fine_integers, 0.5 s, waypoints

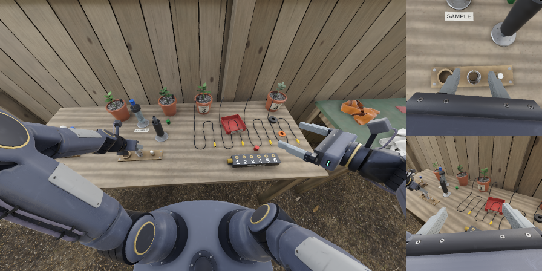R 299 -284 352, 75 56 -36, 60 -80 1, 110. L 429 347 94, 47 -3 -88, -6 -100 0, 54. Base. Head -1 52. Camera 46 -1 683, 61 -1 -79, -1 -100 0
29878,-28419,35190,-22124,-7446,-15314,11000,42894,34697,9428,30325,-884,7560,5420,0,0,0,-132,9153

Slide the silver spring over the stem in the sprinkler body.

29929,-28464,35166,-22118,-7446,-15322,11000,42911,34664,9448,30321,-884,7565,2411,1,-1,0,-132,9153
